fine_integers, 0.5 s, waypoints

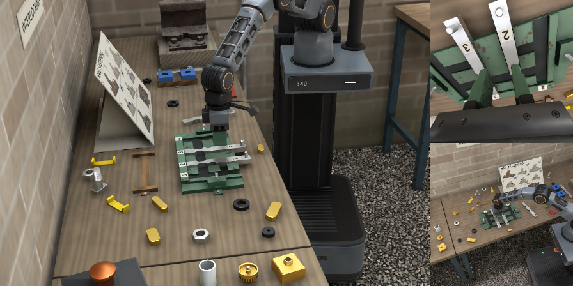R 543 -320 90, 1 0 -100, 100 6 1, 32. Base. Camera 1962 -240 874, -87 -6 -49, -4 100 -4
54274,-32003,9023,21449,22827,36,3177,0,0,0

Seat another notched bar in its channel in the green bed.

40132,-28161,9718,28460,13121,8,5516,3,0,-1
